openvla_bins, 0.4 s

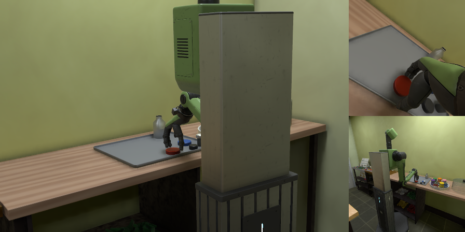R 1 119 1661, 6 98 17, -61 -10 79, 68, tips 15 5 124, 24 88 126, 6 89 125, -10 40 66. Base. Camera 496, -3 -98 -21

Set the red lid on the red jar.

122 137 139 135 127 132 182 128 128 128 128 128 128 128 127 128 128 128 128 128 128 128
